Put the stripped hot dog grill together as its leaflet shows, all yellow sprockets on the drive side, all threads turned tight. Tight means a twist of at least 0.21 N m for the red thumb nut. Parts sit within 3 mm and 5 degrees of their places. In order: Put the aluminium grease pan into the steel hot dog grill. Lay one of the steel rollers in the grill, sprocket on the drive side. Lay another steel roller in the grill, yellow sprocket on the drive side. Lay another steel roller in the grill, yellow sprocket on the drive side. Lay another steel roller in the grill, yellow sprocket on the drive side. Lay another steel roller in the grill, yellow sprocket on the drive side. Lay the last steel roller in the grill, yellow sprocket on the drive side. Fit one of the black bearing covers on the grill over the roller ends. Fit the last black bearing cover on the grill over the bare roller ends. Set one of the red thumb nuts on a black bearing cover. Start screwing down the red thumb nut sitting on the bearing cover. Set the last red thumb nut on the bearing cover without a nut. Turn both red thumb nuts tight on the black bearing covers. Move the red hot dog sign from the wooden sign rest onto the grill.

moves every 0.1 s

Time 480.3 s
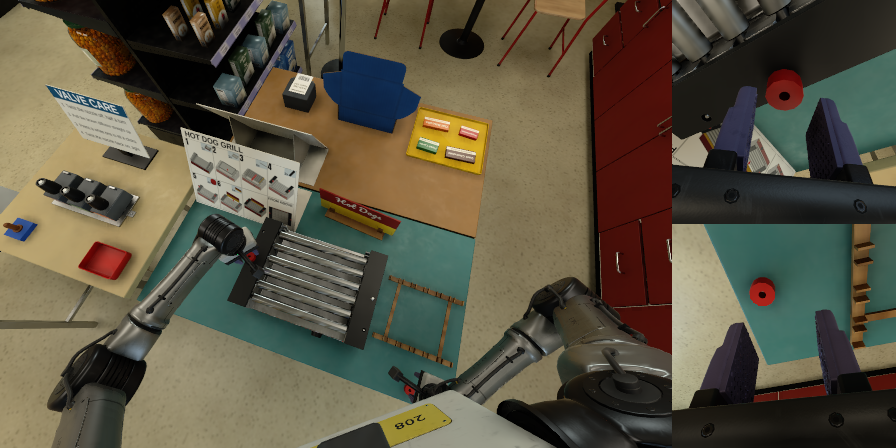C569 R559708209498600503536498593045e621637256 L437687296500600500416500445040e399632224 E483569

R500538474496494498500 L500500500500448500500e511513493
R501536489 L501500500500448500500
R500519497 L500500501500448500500
R500504500500500499500 L501501500500448500500
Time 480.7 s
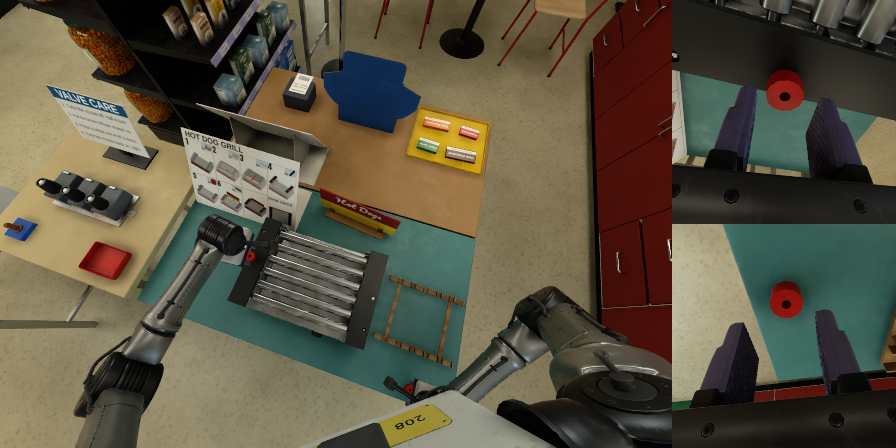C569 R559721201499600500531500595045e615642252 L437687296500600500477500403040e405638221 E483569

L501500500500447500500
R500499501500500500500 L500498500500457501505e513510495
R500500500 L499495499500474501500
L499495500500489501500
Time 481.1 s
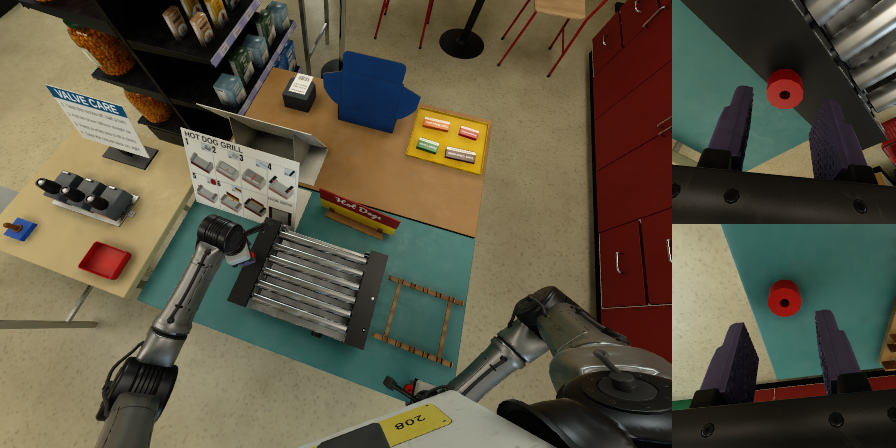C569 R559721201500600500531500595045e615642252 L437686296500600500538500408045e410643219 E483569

L500498499500497500500
hold
L500500500
L500500500500500500500
hold
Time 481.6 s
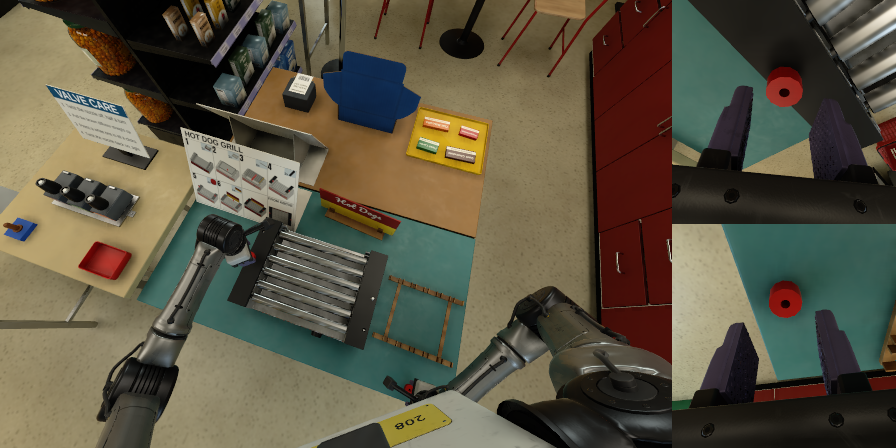C569 R559721201500600500531500595045e615642252 L437686296500600500539500408045e411643219 E483569

L500500500
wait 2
L500509500500492500500
L500518500500486500500
L501523499500489500500
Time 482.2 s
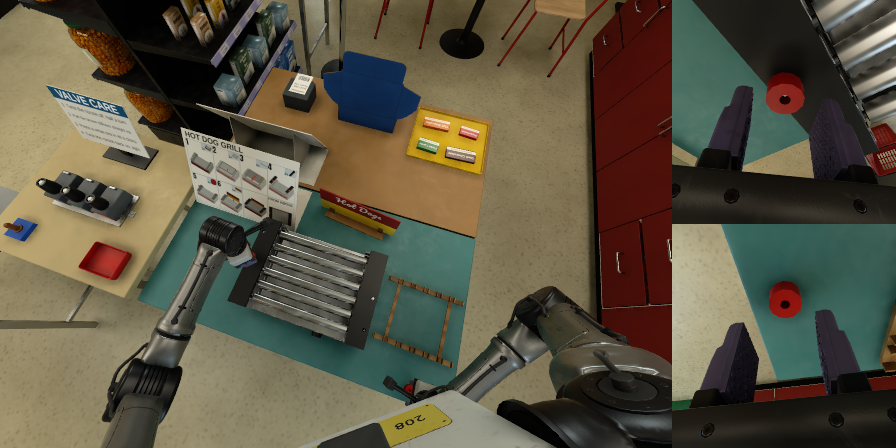C569 R559721201500600500531500595045e615642252 L437689296500600500549500413045e413644218 E483569

L500521500500495500460
L499514500500499500460
L500505501500500500460
hold
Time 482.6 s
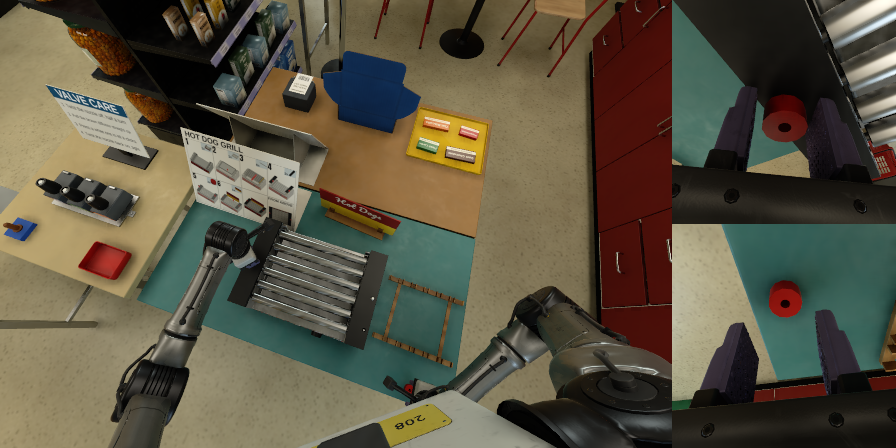C569 R559721201500600500531500595045e615642252 L437695296500600500552500415035e415646217 E483569

L500500500500500500465
hold
hold
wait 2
R500510501500493500500
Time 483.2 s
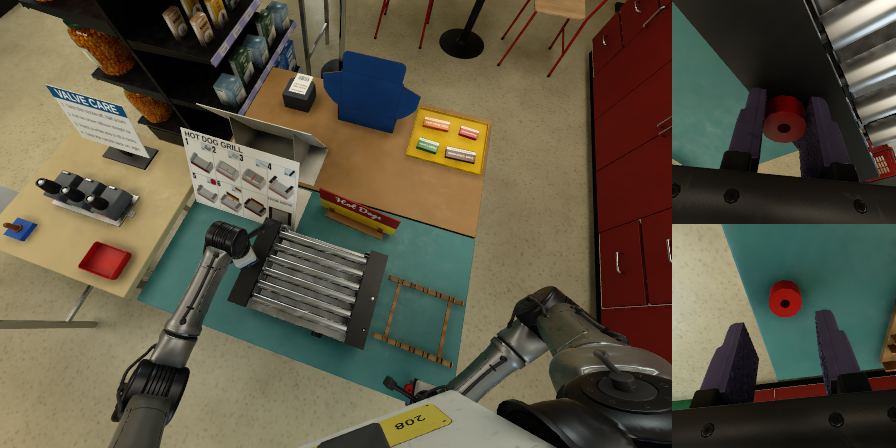C569 R559721201500600500531500595045e615642252 L437695296500600500552500415027e415646217 E483569

R500521501500487500500
R500525501500486500500
R500523500500489500500
R500521500
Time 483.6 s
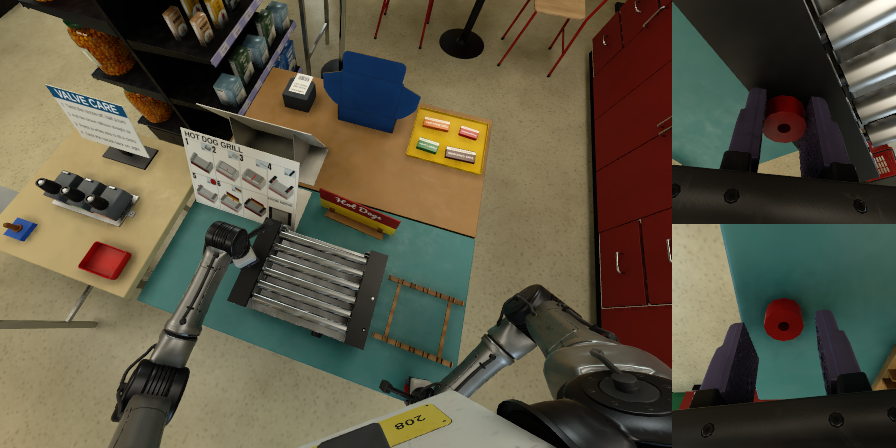C569 R560729202500600500515500599045e609645253 L437695296500600500552500415027e415646217 E483569

R499518500500498500460
R500511500499500500460
R500505500499500500460
hold
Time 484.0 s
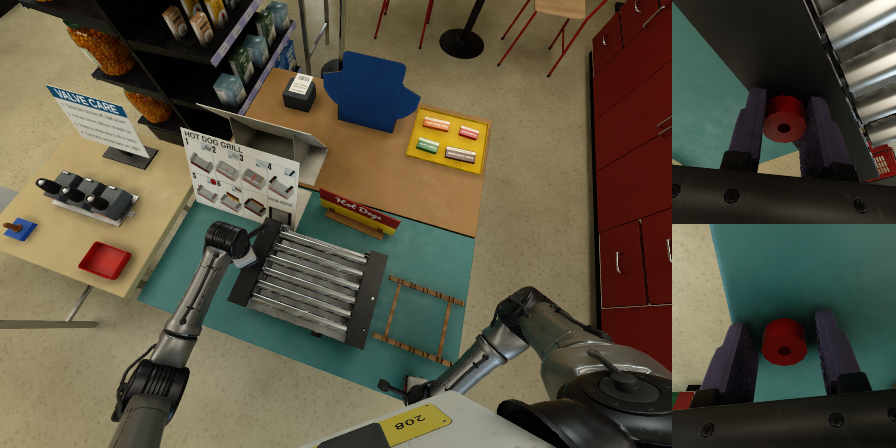C569 R560735202500600500512500599045e607646253 L437695296500600500552500415027e415646217 E483569

hold
R500500500500500500462
hold
hold
hold
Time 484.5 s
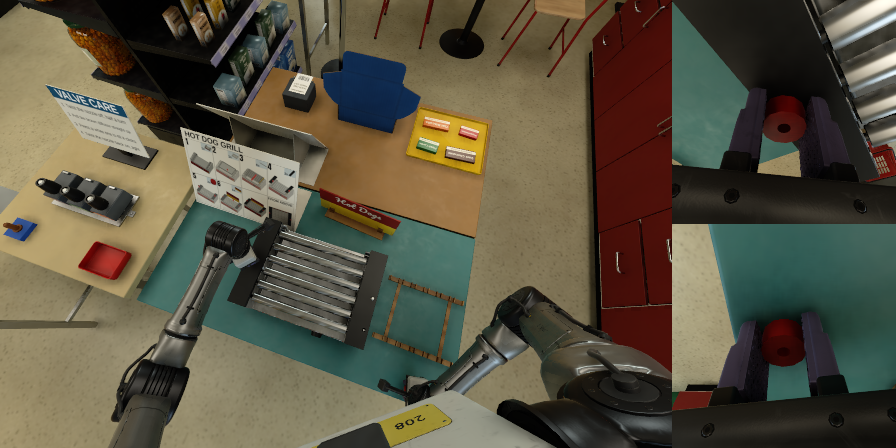C569 R560735202500600500512500599028e607646253 L437695296500600500552500415027e415646217 E483569

hold
hold
R497480505
R494461512
R490456522500499500500
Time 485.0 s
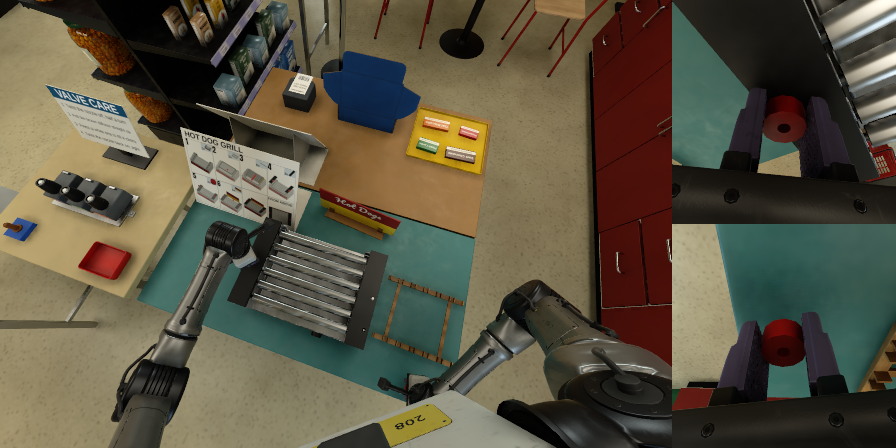C569 R558725205500600499512500599028e610644256 L437695296500600500552500415027e415646218 E483569

R486460529501498500500
R483462534
R483463534500498500500
R484463535500498500500
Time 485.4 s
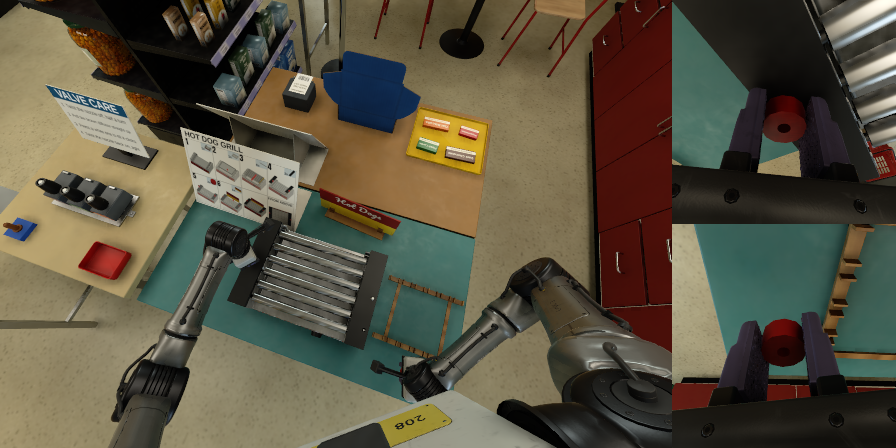C569 R552709219500600500509500600028e611638266 L437695296500600500552500415027e415646217 E483569

R484463534500498500500
R484462534500498500500
R483463534500498500500
R482466536500498500500
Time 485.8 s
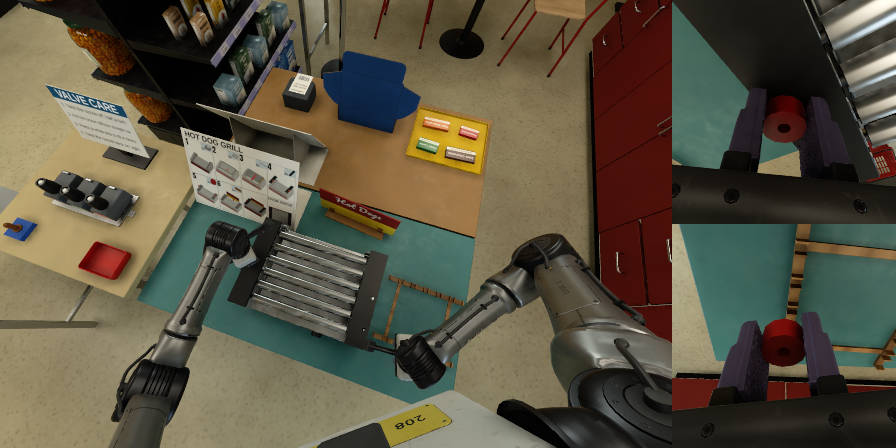C569 R545693233500600500506500600028e610630277 L437695296500600500552500415027e415646217 E483569

R482470539500498500500
R480479542500498500500
R479488545500497500500
R477495547500497500500
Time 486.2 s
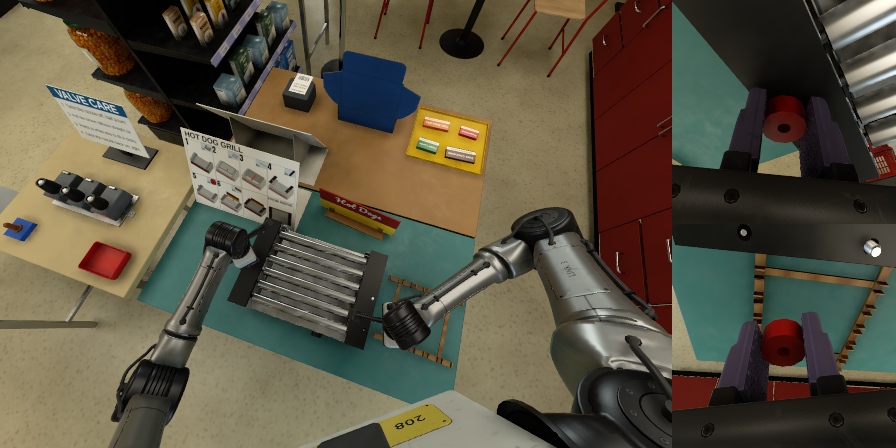C569 R537686249500600500503500600028e607622288 L437695296500600500552500415027e415646217 E483569

R478499546500498500500
R481506538500498500500
R487510529
R493508516
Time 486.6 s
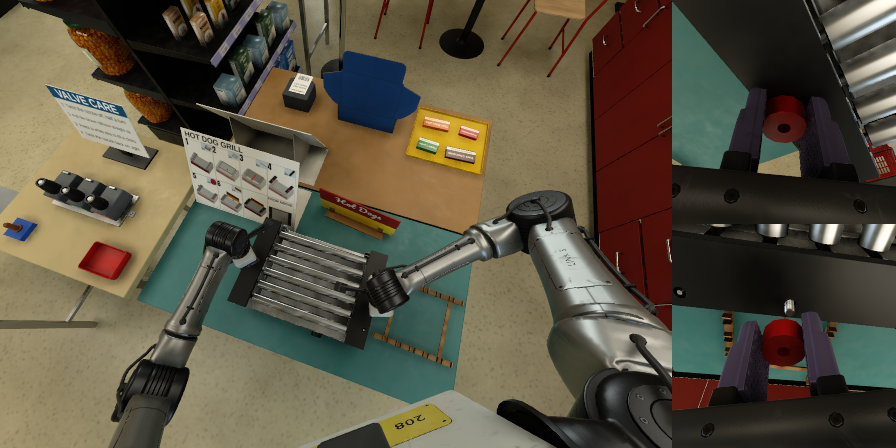C569 R529688266501600500500500600028e601617295 L437695296500600500552500415027e415646217 E483569

hold
hold
hold
hold
R500509500
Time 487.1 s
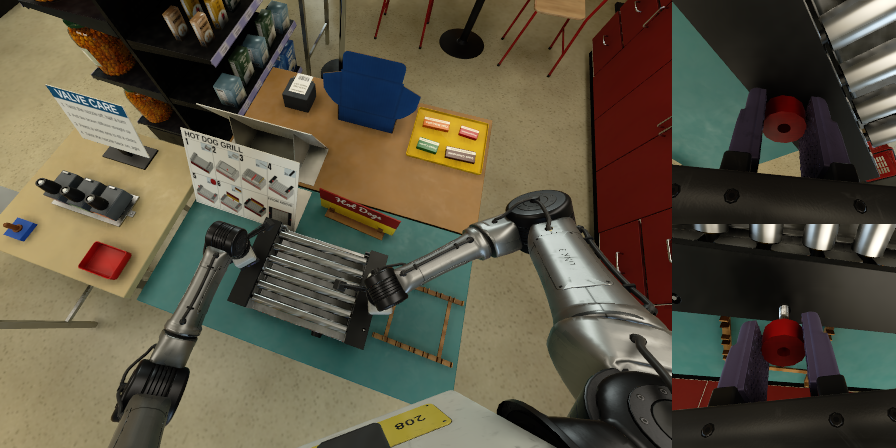C569 R529689266500600500500500600028e601617295 L437695296500600500552500415027e415646217 E483569

R500517500500499500500
R500516499
R500510500
R500507500
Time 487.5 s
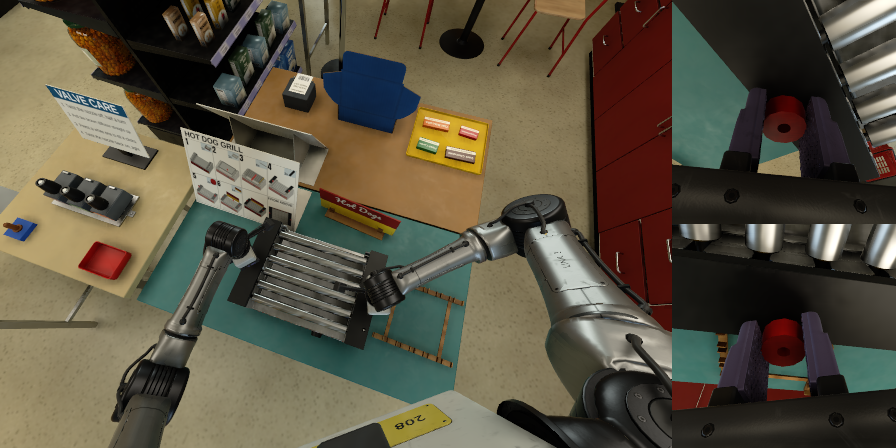C569 R529694266500600500499500600028e600619294 L437695296500600500552500415027e415646217 E483569

R500506500
hold
R499502500
hold
hold
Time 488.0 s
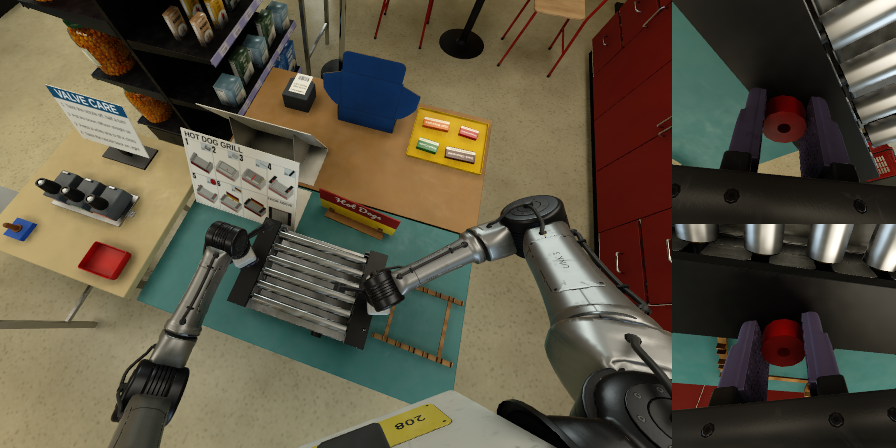C569 R529695266500600500499500600028e600620294 L437695296500600500552500415027e415646217 E483569

R499502500500522501500 L500501500500522500500
R499502500500545500500 L500501500500545500500
R499502500500555500500 L500501500500555500500e479484509
R499502500501555500500 L500501500500555500500
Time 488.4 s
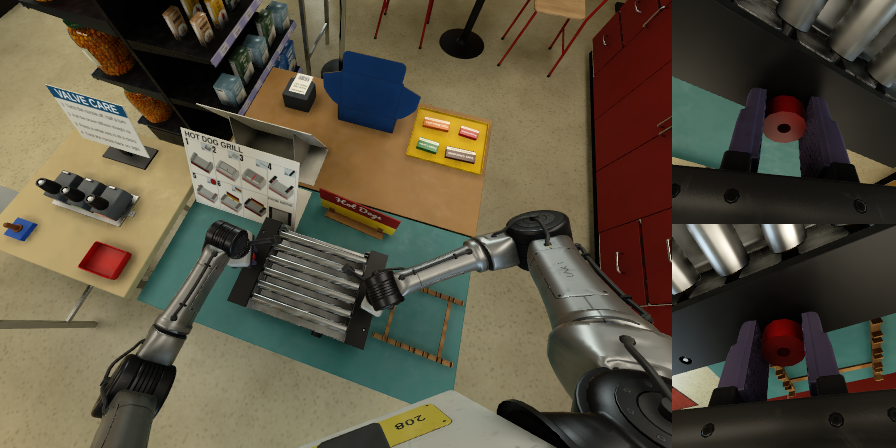C569 R529696266500600500557500582028e604624288 L437695296500600500493500400027e409642220 E483569

R499502500501555500500 L500501500500555500500
R499501500500556500500 L500501500500555500500
R499501501500556500500 L500501500500555500500
R500501501500556500500 L500501500500555500500e485484510
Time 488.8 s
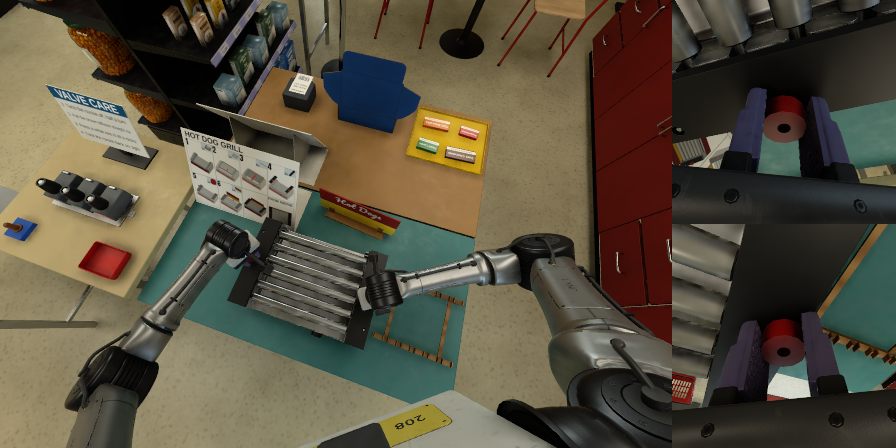C569 R529696266500600500597500526028e608631279 L437695296500600500430500428027e403636223 E483569

R500501501500556500500 L500501500500554500500
R500501501500556500500 L500501500500554500500
R500501501500556500500 L500501500500555500500
R500501501500555500500 L500501500500555500500
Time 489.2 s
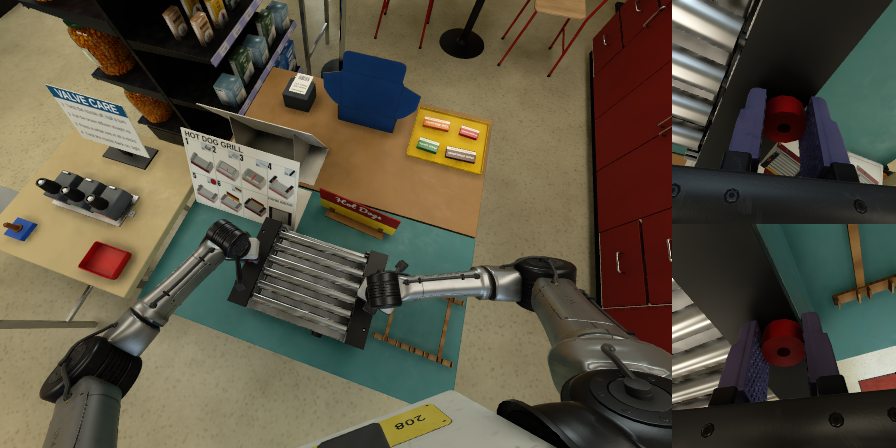C569 R529695266500600500586500448028e610637269 L437695296500600500400500500027e398629227 E483569

R500501501500555500500e501516469 L500501500500555500500
R500501500500556500500 L500501500500555500500
R500501500500556500500 L500501500500555500500
R501501500500555500500 L500501500500555500500
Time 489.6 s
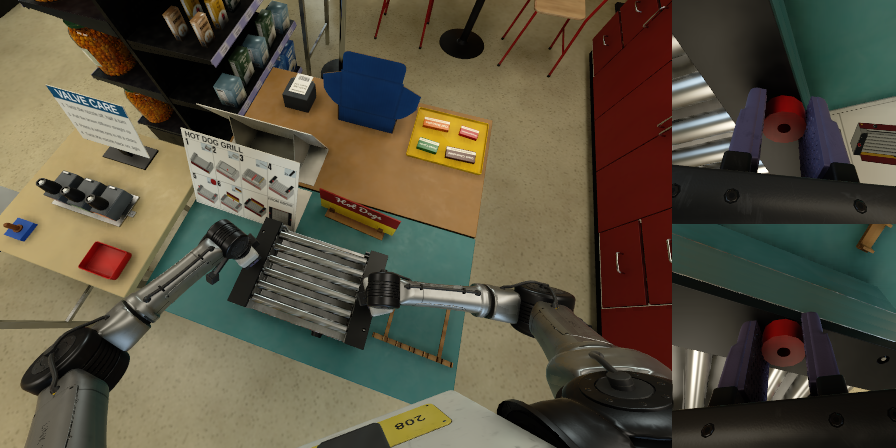C569 R529696266500600500513500401028e610644256 L437696296500600500438500579027e395624231 E483569

R501501500500556500500 L500501500500555500500e494485511
R500501500500556500500 L500501500500555500500
R500501500500556500500 L500500500500555500500
R500501500500556500500 L500500500500555500500
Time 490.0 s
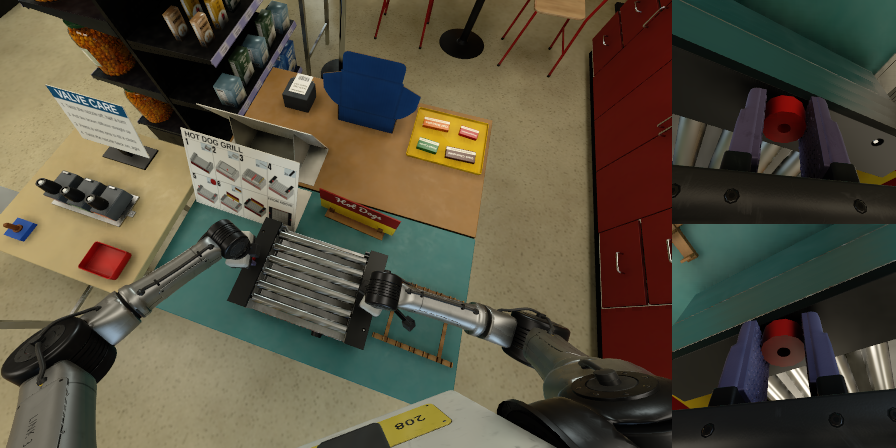C569 R529696266500600500437500422028e607650242 L437696296500600500514500599027e393618234 E483569

R500501500500556500500 L500500500500555500500
R500501499500556500500 L500500500499555500500
R500501499500556500500 L500500500500555500500
R500501499500556500500 L500500501500555500500
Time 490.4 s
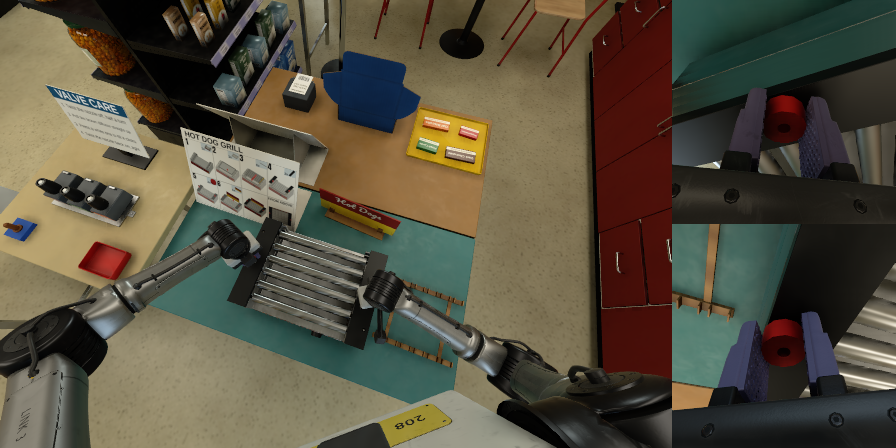C569 R529696266500600500400500492028e599655224 L437696296500600500581500558027e391614238 E483569

R500500499500555500500 L500500501500555500500
R500501499500552500510 L500500501500551500510e499488509
R500501499500535500508 L500500501500534500508
R500500499500517500500 L500500501500516500500
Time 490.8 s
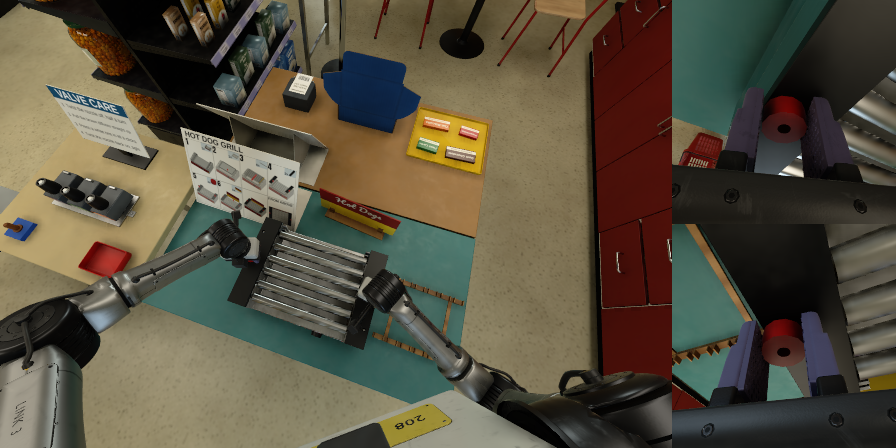C569 R529696266500600500412500548028e587657209 L437696296500600500600500504031e391610241 E483569

R500500499500506500500 L500500500500505500500
hold
hold
hold
hold
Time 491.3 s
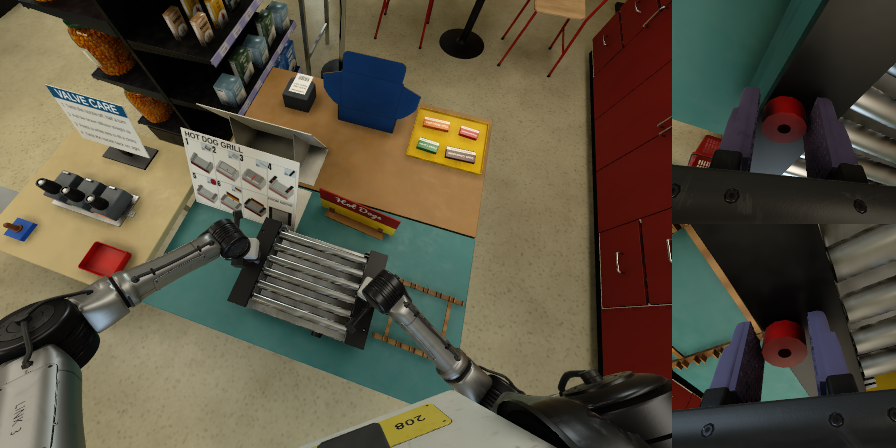C569 R529696266500600500415500553036e586657208 L437696296500600500600500499035e391609241 E483569

hold
R499500500500477500500 L500500500500478500500
R499500501500455500500 L500500500500455500500
R501500501500446500500 L501500501500446500500
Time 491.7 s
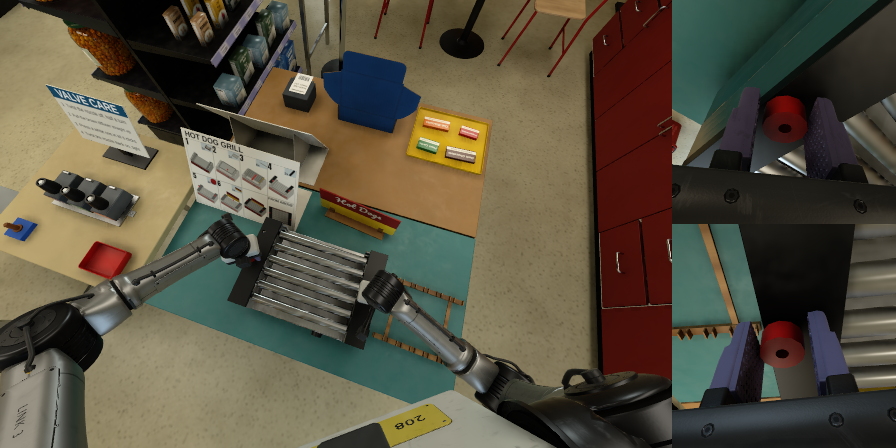C569 R529696266500600501401500514036e592657214 L437696296500600500592500540035e391611240 E483569

R501500500499445500500e532491544 L500500501500445500500
R500500500499445500500 L499500500500445501500
R500500501500445500500 L500500500500445501500
R500501500500445500500 L501500500500446500500e502510493
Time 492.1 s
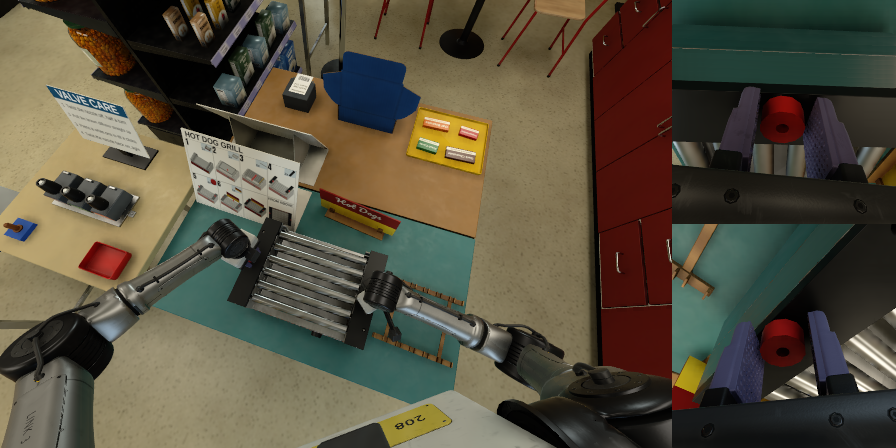C569 R529696266500600501416501446036e603653233 L437696296500600500544500590035e392617236 E483569

R500500499499445500500 L500501499500445500500
R500500500499446500500 L500500500500445500500
R500500500499446500500 L500500500500446500500
R501500500500446500500 L500500500500445500500
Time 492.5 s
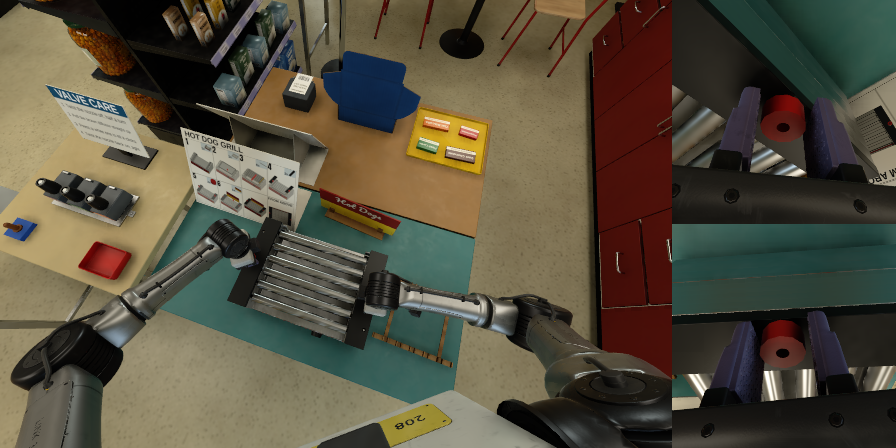C569 R529696266500600500480500402036e609647249 L437695296500600500466500594035e394621233 E483569

R500500501500446500500 L500501500500445500500e505511493
R500500500499445500500 L500501500500445500500
R500500500499445500500 L500500500500446500500
R500500500500445500500 L500500500500445500500
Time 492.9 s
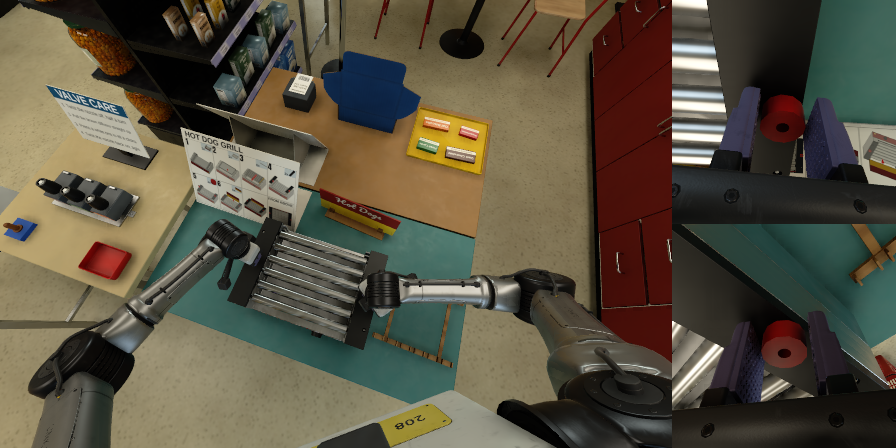C569 R529696266500600500565500424036e610641262 L437696296500600500405500532035e396626229 E483569

R500500500500445500500 L500500500500445500500
R500500500500446500500 L500500500500445500500
R500499500499446500500 L500500500500445500500e509512492
R500499500499445500500 L500500500500445500500
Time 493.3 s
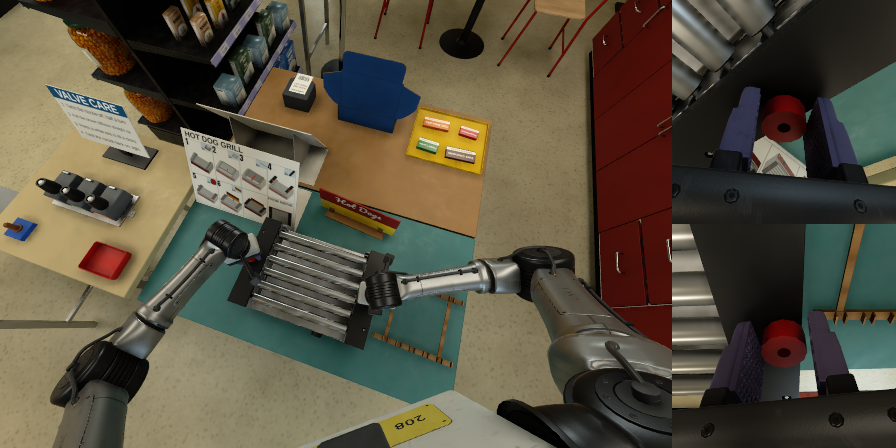C569 R529696266500600500600500494036e609634274 L437696296500600500412500453035e400632225 E483569

R500500501500445500500 L500500500500446501500
R500500500500446500500 L501500500500446500500
R500500499500446500500 L501500500500446500500
R499500500500446500500 L500500500500445500500e514513493
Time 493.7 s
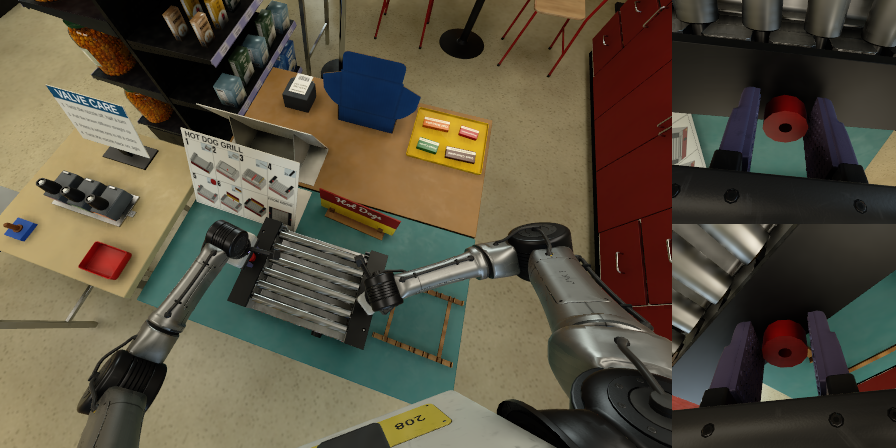C569 R529696266500600501574500568036e606628283 L437696296500600500472500404035e406639221 E483569

R500500501499445500500 L500501500500445500500
R500500500499445500500 L500500500500445500500
R500500500500449500464 L500500500500449500464
R500500500500466500500 L500500500500466501500
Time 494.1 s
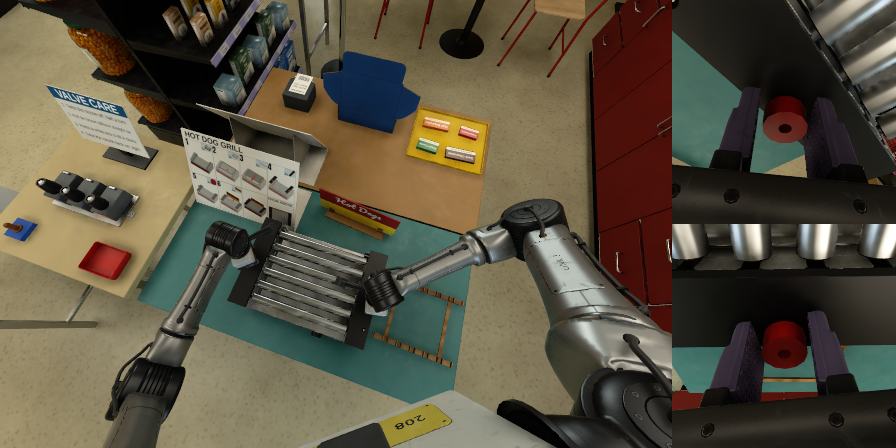C569 R529696266500600501507499600036e601621293 L437696296500600500545500411035e413645218 E483569

R500499500500484500500 L500500500500484501500
R500500500500495500500 L500500500500495500500
hold
hold
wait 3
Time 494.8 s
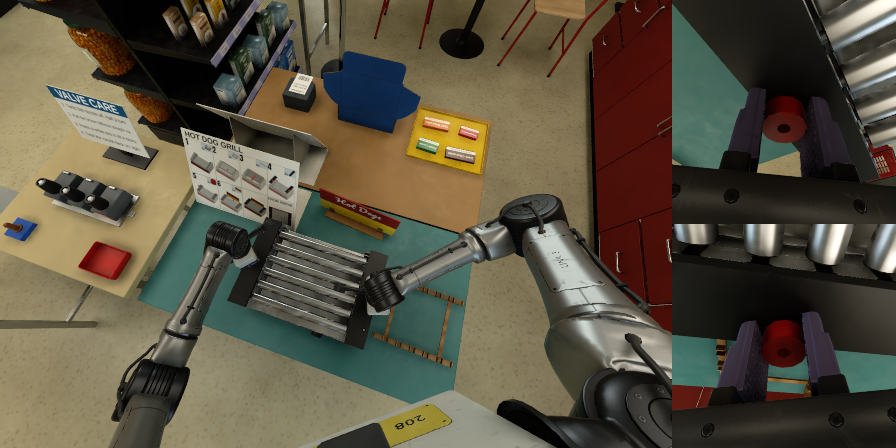C569 R529696266500600500499500600029e600619294 L437696296500600500552500415028e415646218 E483569

R499500500500522500500 L500500500500522500500e488493504
R499500500500545500500 L500500500500545500500
R499500500500555500500 L500500500500555500500
R499500500500555500500 L500500501500555500500
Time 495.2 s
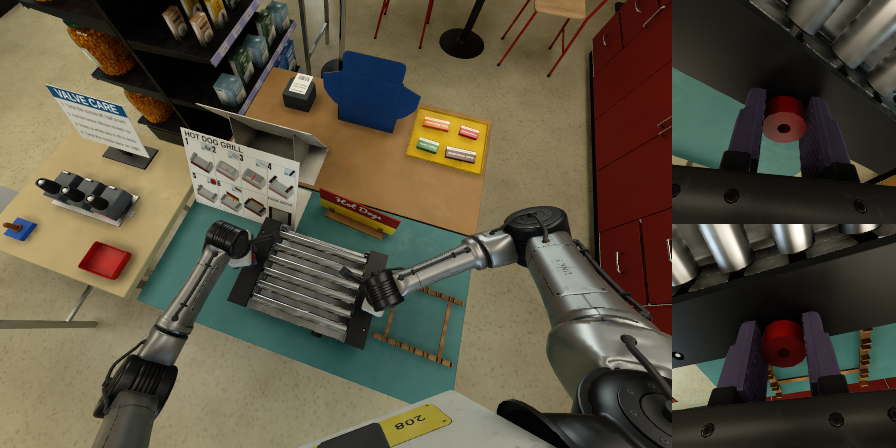C569 R529696266500600500548500587029e603624289 L437695296500600500503500400028e409642220 E483569

R499500500500555500500 L500500501500555500500
R499500500500556501500 L500500501500555500500e483483509
R499500500500556501500 L500500501500555500500
R499500500500555500500 L500500501500554500500
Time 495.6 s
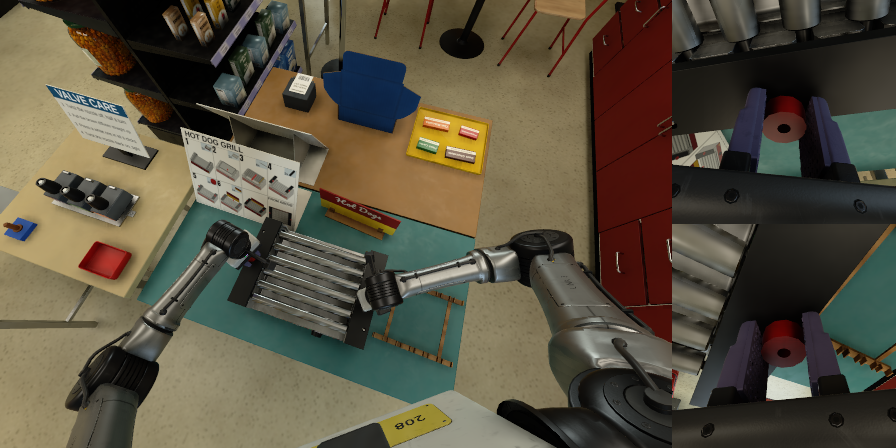C569 R529696266500600500597500526029e607631279 L437696296500600500430500428028e402635224 E483569

R499500500500556500500e507517473 L500500501500555500500
R499500500500556501500 L500500501500555500500
R500500500500555500500 L500500501500555500500
R500500500500555500500 L500500501500555500500
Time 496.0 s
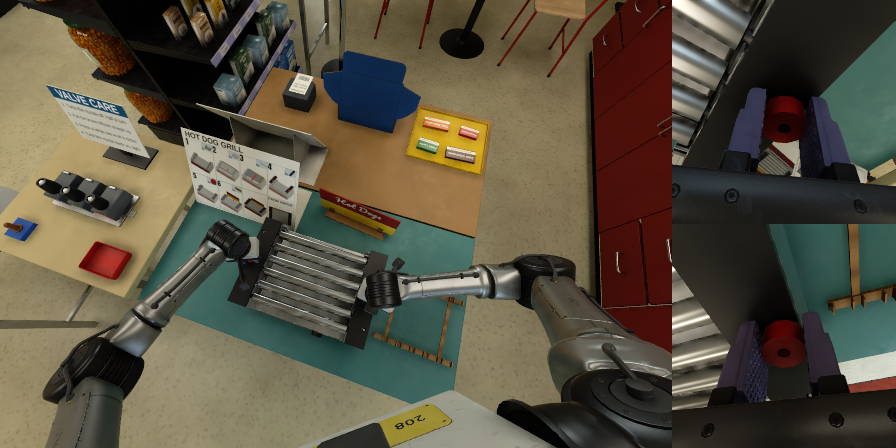C569 R529696266500600500590500457029e610637269 L437696296500600500400500490028e398630227 E483569

R500500500500556500500 L500500501500555500500
R500500500500556500500 L500500501500555500500e491484511
R500500500500555500500 L500500501500555500500
R500500500500555500500 L500500501500555500500
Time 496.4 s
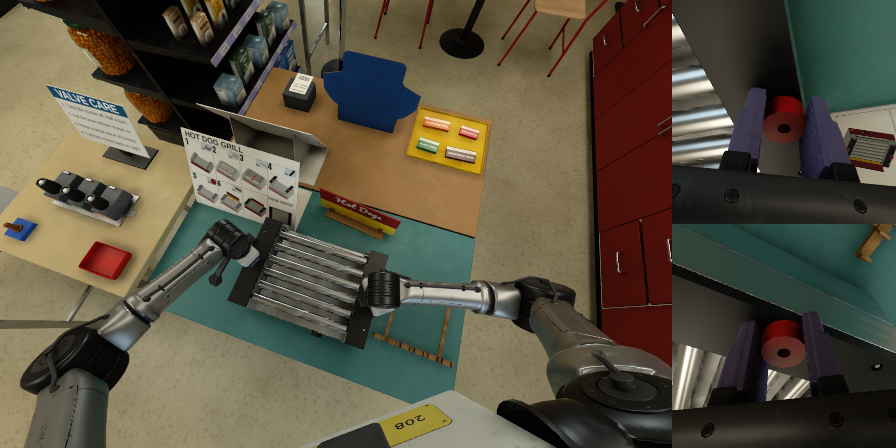C569 R529696266500600500531500405029e610643257 L437696296500600500424500565028e395623231 E483569

R500500500501555500500 L500500500500555500500
R500500500500555500500 L500500500500555500500
R500500500500555500500 L500500500500554500500
R500500500500555500500 L500500500500555500500
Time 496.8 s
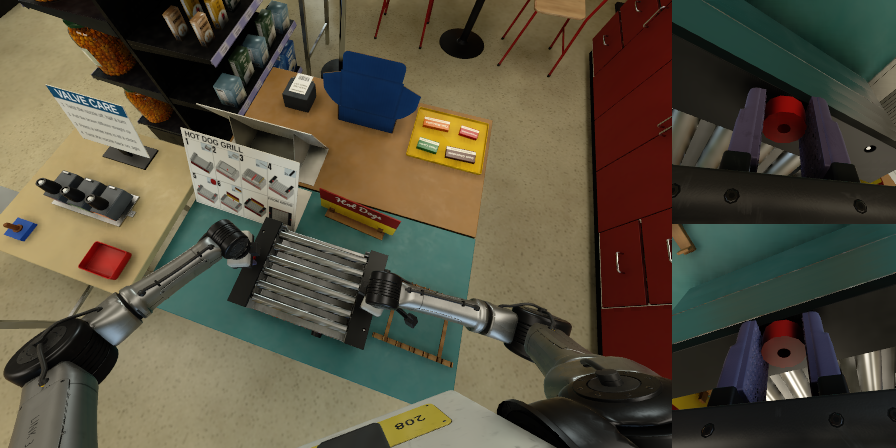C569 R529696266500600500445500417029e607649242 L437696296500600500504500600028e393619234 E483569

R500500500500555500500 L500500500500555500500
R500500500500554500500 L500500500500555500500
R500500500500554500500 L500500500500555500500e498486511
R500500500500555500500 L500500500500555500500
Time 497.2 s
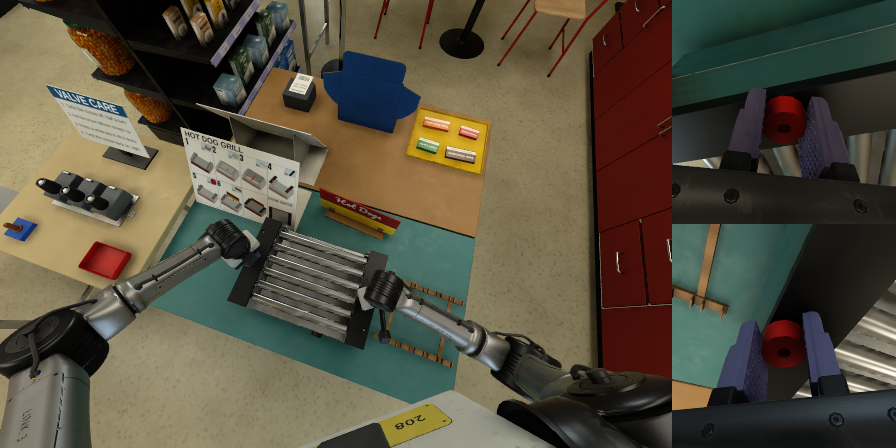C569 R529696266500600500402500482029e600655225 L437696296500600500575500566028e392614238 E483569

R500500500500555500500 L500500500500555500500
R500500500500551500510 L500500500500551500510
R500500500500535500507 L500500500500535500508
R500500500500517500500 L500500500500516500500
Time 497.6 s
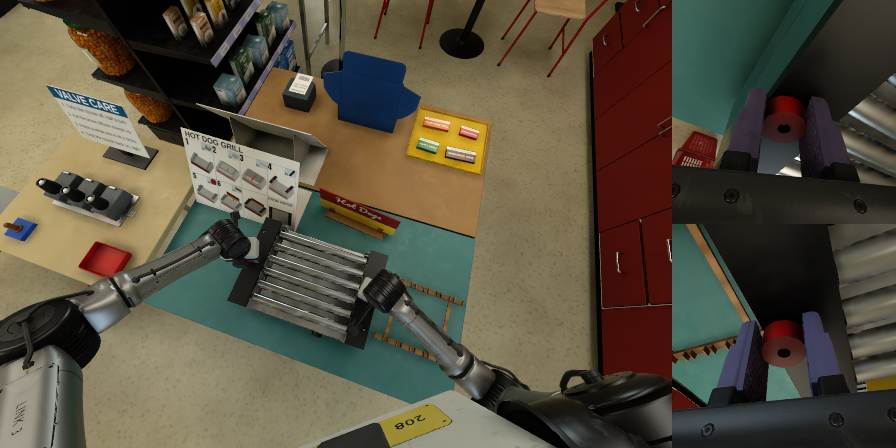C569 R529696266500600500411500546029e588657210 L437696296500600500600500507028e391610241 E483569

L500500500500505500500
hold
hold
hold
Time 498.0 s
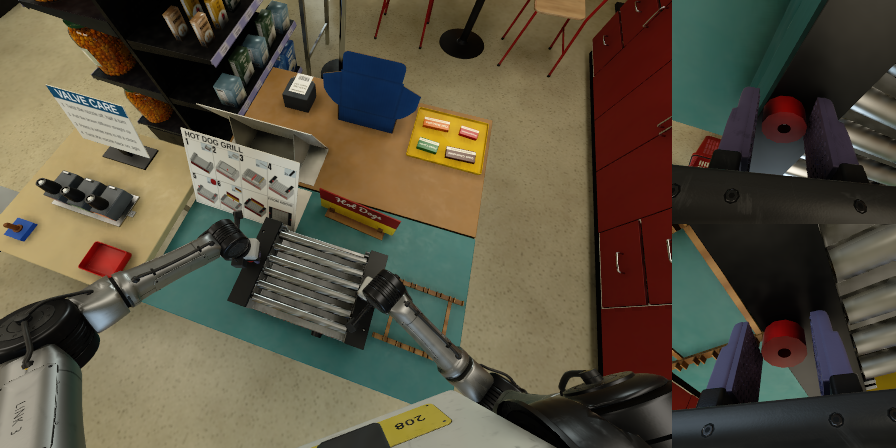C569 R529696266500600500415500553039e587657209 L437696296500600500600500499036e391609241 E483569

hold
hold
hold
R499500500500478500500 L500500500500477500500
R499500500500455500500 L500500500500455500500
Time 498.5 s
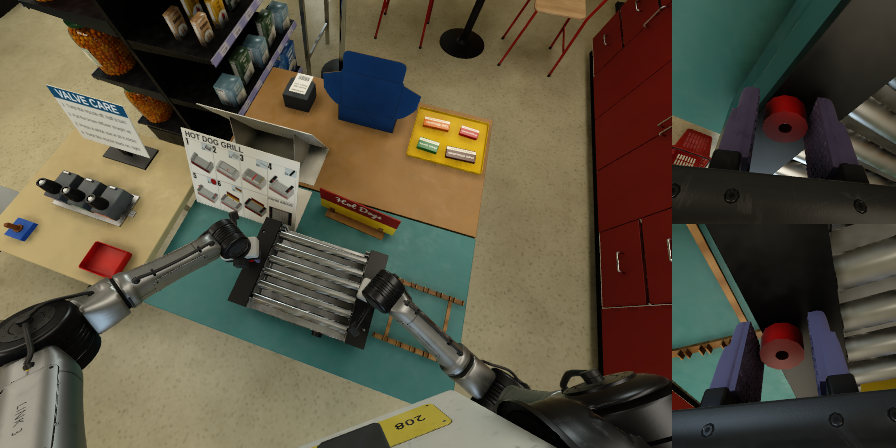C569 R529696266500600500406500534036e589657211 L437696296500600500598500521036e391610241 E483569

R502500501500445499500 L501500501500446500500
R501500501500445500500 L500500500500445500500
R500500500500445500500 L499500500500445500500e502509494
R500500500500445500500 L500500500500446500500
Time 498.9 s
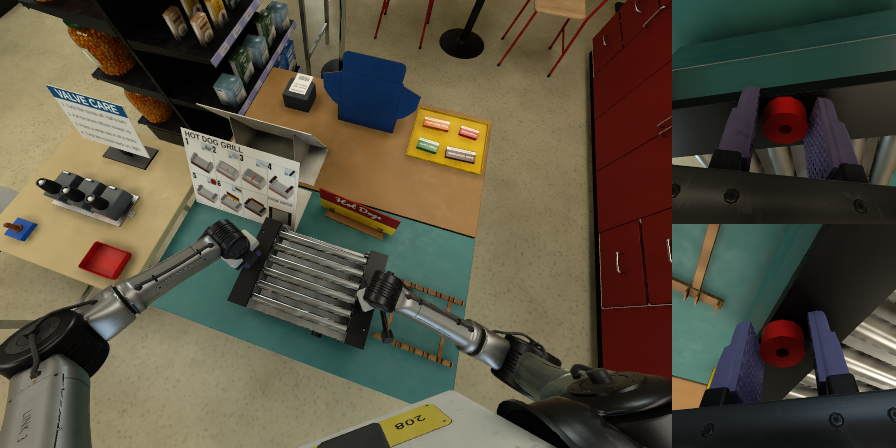C569 R529696266500600501411500455036e601654229 L437696296500600500554500584036e392615237 E483569

R500500500499446500500 L501500501500445500500
R500500500499446500500 L500500500500445500500
R500500500499445500500 L500500499500445500500
R500500500500445500500 L500500500500445500500
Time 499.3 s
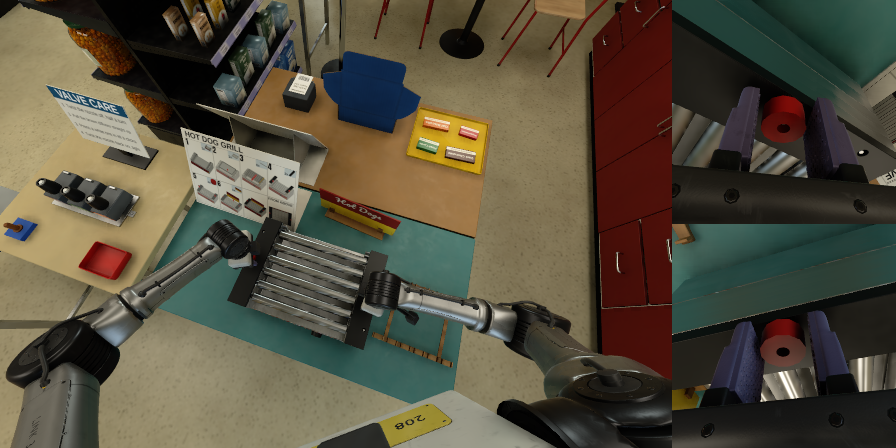C569 R529696266500600500461500408036e608649245 L437696296500600500486500599036e393620233 E483569

R501500500500446500500 L500500500499445500500
R501500500500446500500 L500500500500445500500e504510494
R500500500499445500500 L500501500500445500500
R499500500499445500500 L500500500500446500500
